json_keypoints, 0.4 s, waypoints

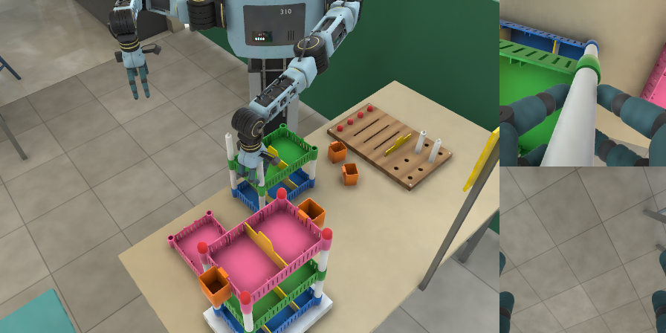R 232 -450 324, 0 0 -100, 98 22 0, 112, tips 19 -66 131, 19 66 131, -19 66 131, -19 -66 131. L 539 -69 199, -6 4 -100, 82 -56 -8, 14, tips 18 15 130, 19 -15 130, -19 -6 127, -19 6 127. Base. Camera 1372 -21 1144, -67 -5 -74, -2 100 -5
{"right": {"points": [231.9, -450.2, 444.2, 167.7, -464.4, 324.1, 296.3, -435.9, 324.3], "thumb": [18.6, -65.9, 131.1], "index": [18.6, 65.7, 131.2], "middle": [-18.6, 65.7, 131.2], "ring": [-18.6, -65.7, 131.2]}, "left": {"points": [546.9, -74.3, 318.4, 553.4, -78.7, 197.4, 525.5, -59.6, 200.0], "thumb": [18.4, 15.3, 130.2], "index": [18.6, -14.8, 130.3], "middle": [-18.6, -6.2, 127.5], "ring": [-18.6, 5.9, 127.5]}, "base": [0.0, 0.0, 0.000]}

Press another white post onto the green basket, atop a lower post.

{"right": {"points": [232.2, -451.4, 443.7, 168.2, -465.8, 323.6, 296.7, -437.0, 323.9]}, "left": {"points": [546.8, -73.6, 310.7, 546.8, -74.6, 190.3, 530.1, -63.5, 191.9], "thumb": [18.3, 5.0, 126.2], "index": [18.6, 1.4, 123.8], "middle": [-18.6, 0.3, 124.2], "ring": [-18.6, -1.0, 124.4]}}
